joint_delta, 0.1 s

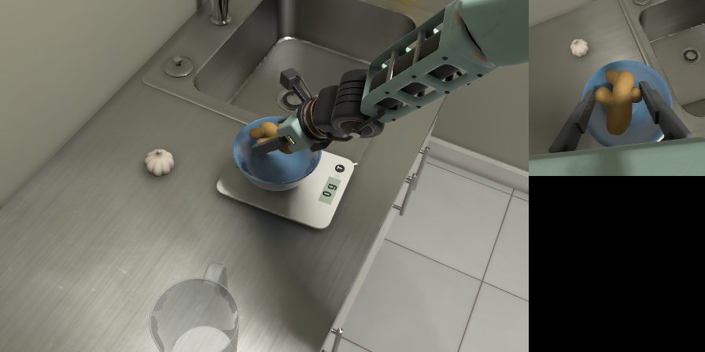R joints -22 49 2 99 140 11 29, 673 320 121, 54 40 -74, 59 -81 0, 64. Torso joints 267. Camera 39 526 875, 58 -18 -79, -29 -96 0

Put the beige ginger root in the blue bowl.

R497510493491503504499490
